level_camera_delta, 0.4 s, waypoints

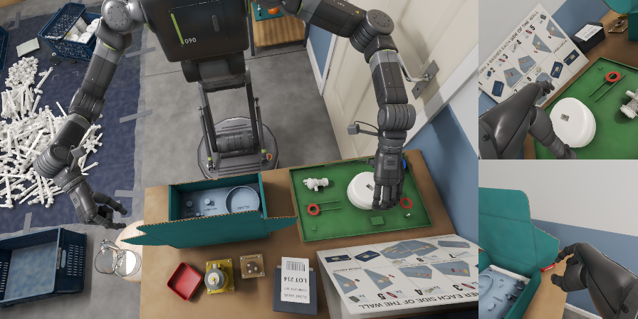R -412 715 179, 60 79 -9, 13 -20 -97, 5, tips 15 38 124, 21 80 126, 5 36 72, -9 33 67, -20 34 62. L 310 823 277, -1 100 -7, 7 7 100, 96, tips 15 26 115, 21 -120 115, 4 -120 117, -12 -121 113, -28 -117 93. Base. Camera 1776, -10 90 42, 99 11 0

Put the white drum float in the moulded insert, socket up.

R500500500t500500500i500500501m500500500r500500501l501500500 L501545500501500499500t499500500i500500500m500500500r500500500l501500501 B500500500
